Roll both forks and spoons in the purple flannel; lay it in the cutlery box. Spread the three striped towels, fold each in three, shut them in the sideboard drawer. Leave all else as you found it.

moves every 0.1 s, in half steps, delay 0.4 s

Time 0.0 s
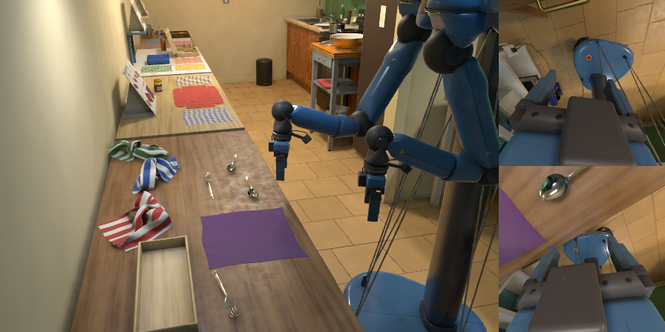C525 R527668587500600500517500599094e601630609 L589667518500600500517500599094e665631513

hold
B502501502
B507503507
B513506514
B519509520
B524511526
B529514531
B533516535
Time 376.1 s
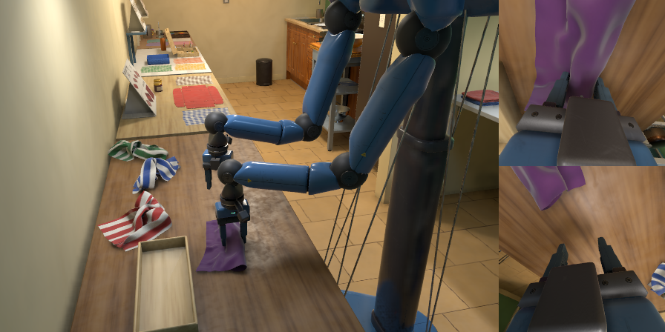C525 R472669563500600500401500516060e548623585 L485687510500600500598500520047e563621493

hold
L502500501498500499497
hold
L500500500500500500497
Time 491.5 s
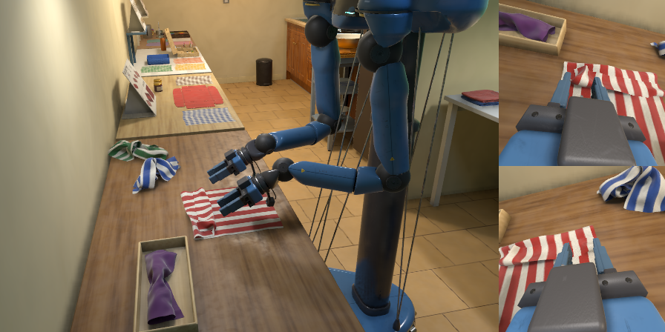C525 R464668586417552483480500598042e578639642 L476668531417553483481500598042e603639521

L502492501
R502498501
hold
hold
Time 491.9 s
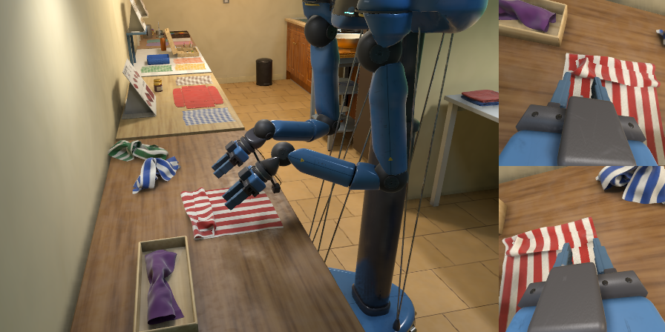C525 R467665586424563485480500598042e576639641 L479665532424564485481500598042e601639521

R498500499501500498500
hold
R500500500 L501498498
L503496500
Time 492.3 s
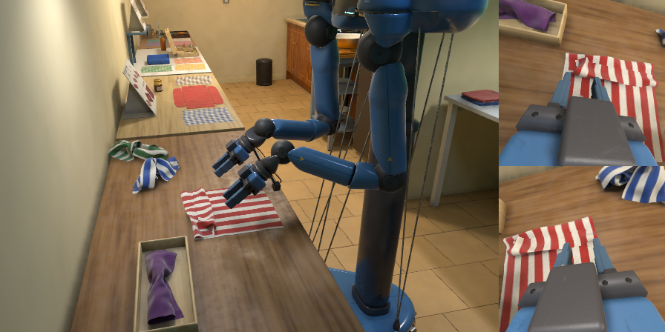C525 R467664586424563485480500598042e576639641 L480664532425564485481500598042e600639521

hold
hold
hold
R497498500
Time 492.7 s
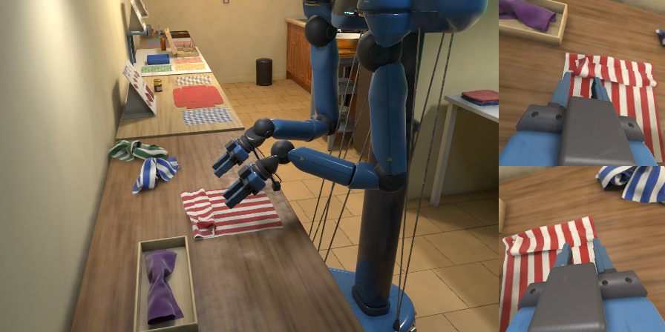C525 R467664586425564485480500598042e576639640 L480664532425564485481500598042e601639521

R496498499 L497500498 B499500500
R494500498 L492500497 B496500500
R490500497 L490498497 B494500500
R487498498 L488498499 B493500500
R484498498 L485500496 B491500500
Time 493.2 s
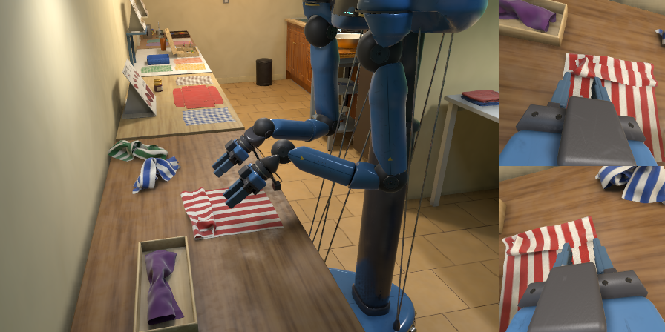C525 R467664586425564485480500598042e576639640 L480664532425564485481500598042e601639521

R481500496 L481500496 B489500500
R476498495 L476498495 B488500500
R476498495 L475498494 B487500500
R474500495 L474500495 B486499500
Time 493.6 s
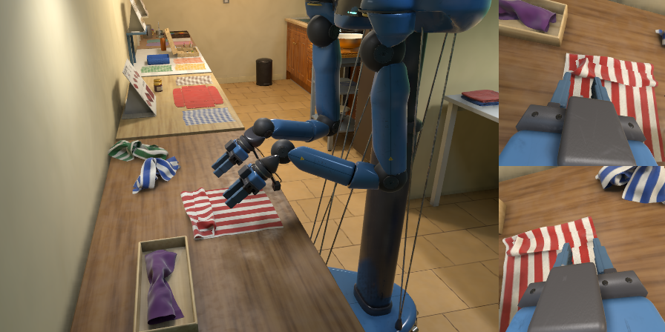C525 R467664586425564485480500598042e576640639 L480664532425564485481500598042e601639522

R472500494 L474500495 B485499500
R472498494 L471498496 B485500500
R472498494 L469498494 B485500500
R470500493 L470500493 B485500500
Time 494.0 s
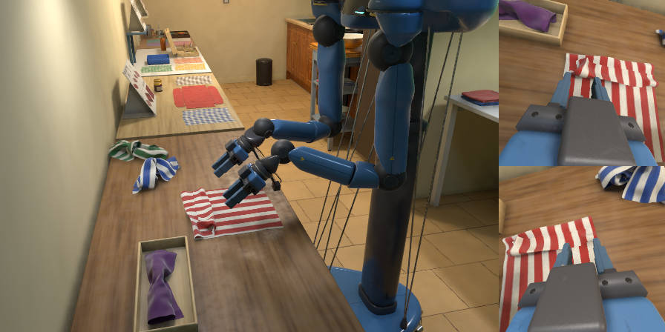C525 R467665586425564485480500598042e578640637 L480664532425564485481500598042e601640525

R470500493 L472500494 B485500501
R472498494 L472498494 B485500501
R475500496 L475498494 B486500500
R477500498 L476500495 B487500500
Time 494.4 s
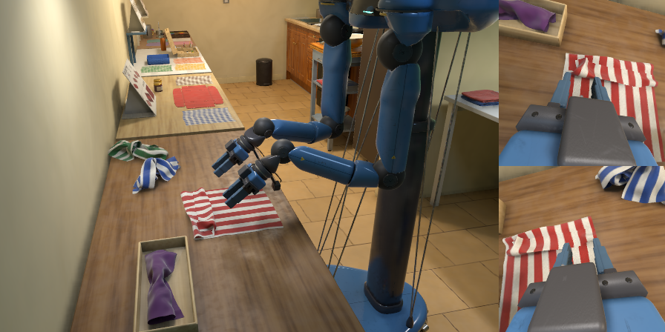C525 R467665586425564485480500598042e579641635 L480664532425564485481500598042e602641528

R478498496 L478500496 B489499500
R479498494 L481500496 B490499500
R485500496 L482500497 B492500500
R490500497 L487500498 B493500500
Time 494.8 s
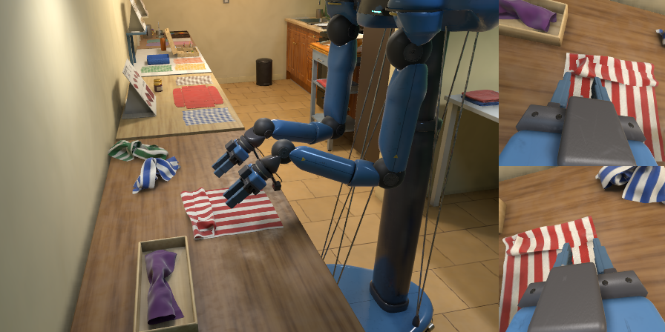C525 R467664586425564485480500598042e580641633 L480664532425564485480500598042e602641530

R491500498 L492498497 B495500500
R494500498 L496498499
hold
hold
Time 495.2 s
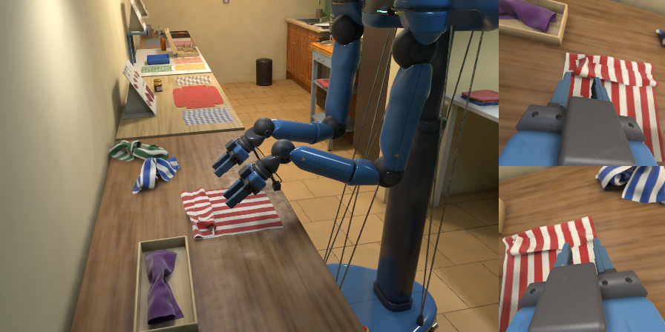C525 R467664586425564485480500598042e581640633 L480664532425564485480500598042e602640531

hold
hold
hold
R496500499500500497500 L493500500500500497496
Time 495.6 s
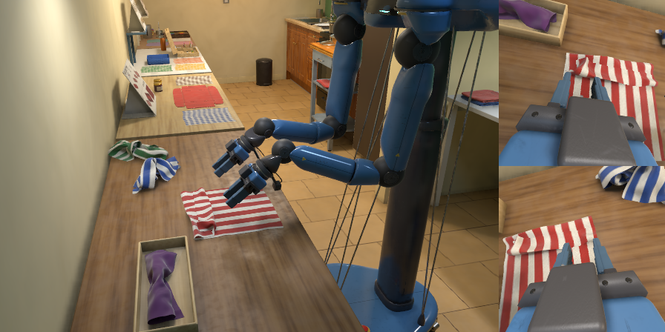C525 R467664586425564485480500598042e581640632 L480664532425564485480500598042e602640532

R486502499500500493500 L484502498500500493500
R471506498504500485500 L470506497504500485500
R461510496506500479500 L457510498506500479500
R454512495505500476500 L451514496505500476500
